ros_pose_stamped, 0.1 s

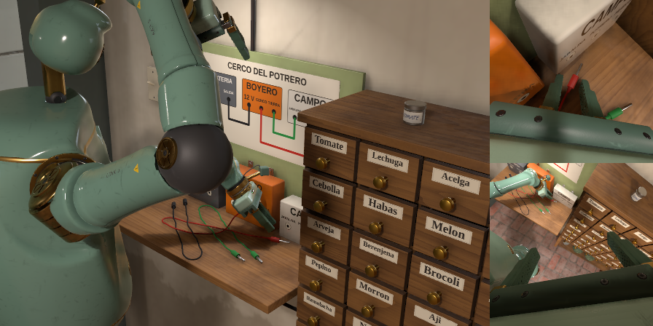R 293 -172 616, 54 42 -73, 84 -36 41, 110. L 571 265 51, 57 -29 -77, -45 -90 0, 28. Base. Camera 34 -1157 849, 29 88 -37, 95 -31 1
right_pose: {position: {x: 0.2933, y: -0.1723, z: 0.6160}, orientation: {x: -0.739, y: -0.566, z: -0.366, w: 0.004}}
right_gripper: {position: 0.1100}
left_pose: {position: {x: 0.5710, y: 0.2651, z: 0.0509}, orientation: {x: 0.915, y: -0.215, z: 0.331, w: 0.078}}
left_gripper: {position: 0.0276}
base: {forward: 0.0000, left: 0.0000, turn_left: 0.000}

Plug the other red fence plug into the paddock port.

right_pose: {position: {x: 0.2935, y: -0.1724, z: 0.6160}, orientation: {x: -0.738, y: -0.566, z: -0.366, w: 0.004}}
left_pose: {position: {x: 0.5766, y: 0.2585, z: 0.0314}, orientation: {x: 0.920, y: -0.195, z: 0.333, w: 0.071}}
base: {forward: 0.0002, left: 0.0001, turn_left: 0.000}
